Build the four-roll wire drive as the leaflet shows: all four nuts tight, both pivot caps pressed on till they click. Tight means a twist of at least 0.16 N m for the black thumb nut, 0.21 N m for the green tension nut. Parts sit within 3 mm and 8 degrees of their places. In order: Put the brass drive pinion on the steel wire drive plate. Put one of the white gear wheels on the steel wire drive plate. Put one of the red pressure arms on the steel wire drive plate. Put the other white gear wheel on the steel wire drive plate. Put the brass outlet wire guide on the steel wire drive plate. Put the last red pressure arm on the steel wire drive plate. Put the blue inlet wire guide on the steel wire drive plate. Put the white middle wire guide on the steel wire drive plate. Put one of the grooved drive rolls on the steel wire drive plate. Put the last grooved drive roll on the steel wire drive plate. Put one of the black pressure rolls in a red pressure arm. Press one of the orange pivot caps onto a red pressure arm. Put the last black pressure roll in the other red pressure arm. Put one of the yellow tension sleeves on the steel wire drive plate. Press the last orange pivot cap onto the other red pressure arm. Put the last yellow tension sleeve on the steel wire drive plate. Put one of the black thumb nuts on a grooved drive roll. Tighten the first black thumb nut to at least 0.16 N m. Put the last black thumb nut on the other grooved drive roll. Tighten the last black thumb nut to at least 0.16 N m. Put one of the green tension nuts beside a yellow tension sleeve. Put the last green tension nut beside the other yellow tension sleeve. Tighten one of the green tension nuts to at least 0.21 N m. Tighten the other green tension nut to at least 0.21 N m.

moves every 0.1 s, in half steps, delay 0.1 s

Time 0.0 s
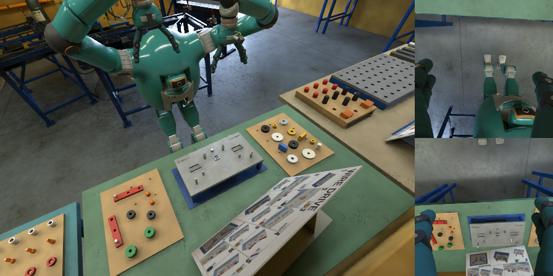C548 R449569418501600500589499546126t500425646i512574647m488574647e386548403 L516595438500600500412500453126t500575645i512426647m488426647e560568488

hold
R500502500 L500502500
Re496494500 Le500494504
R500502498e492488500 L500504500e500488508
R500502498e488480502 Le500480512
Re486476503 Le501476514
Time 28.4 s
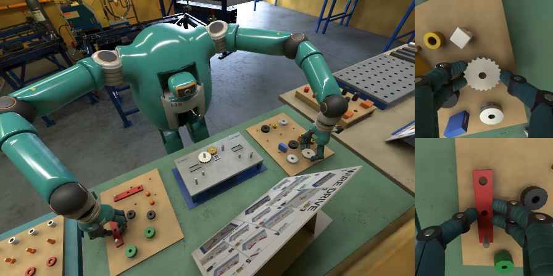C548 R412657297500600500584500555017t500484645i512518646m488518646e363573347 L593658368500600500511500401043t500530645i512470647m488470647e579582439

Lt500486496i500508498m500508498
Li500509498m500509498
Lt500487497i500511498m500511498
hold
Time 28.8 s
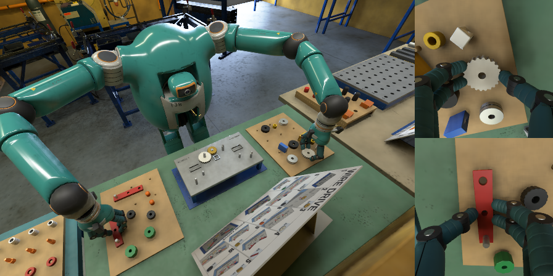C548 R412657297500600500584500555017t500484645i512518646m488518646e363573347 L593658368500600500511500401041t500528645i512470646m488470646e579582439

hold
hold
hold
hold
L500480498
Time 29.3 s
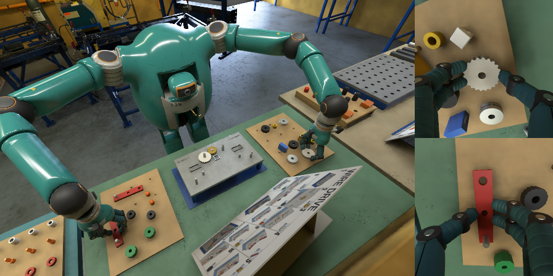C548 R412657297500600500584500555017t500484645i512518646m488518646e363573347 L593658368500600500511500401041t500528645i512470646m488470647e579582439

L496456498
L480432499498502500500
L458426500
L430438499500502500500e500458506
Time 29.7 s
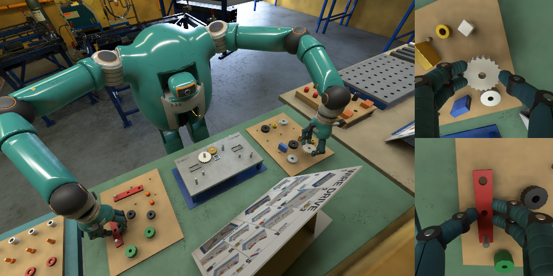C548 R412657297500600500584500555017t500484645i512518646m488518646e363573347 L589647368500600499510499400041t500528645i512471647m488471647e580577440

L410458498
L400466498502504500500
L400466498
L400468498
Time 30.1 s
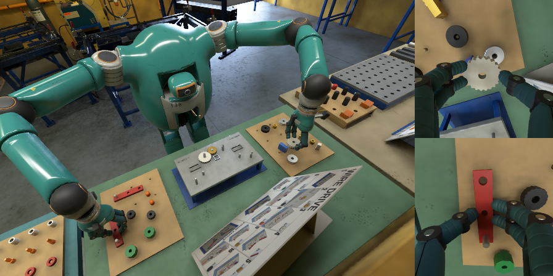C548 R412657297500600500584500555017t500484645i512518646m488518646e363573347 L570638368500600500508500400040t500528645i512471647m488471647e579570441

L398470498500502502500
L398474496500504502500
L398482498502504500500
L396488498502504500500e474484459
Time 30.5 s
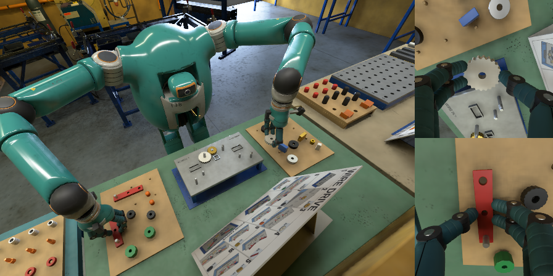C548 R412657297500600500584500555017t500484645i512518646m488518646e363573347 L551632367500600499506499400040t500528645i512471647m488471647e577566436

L396494498
L394496496500502502500
L394498496500504502500
L396500498
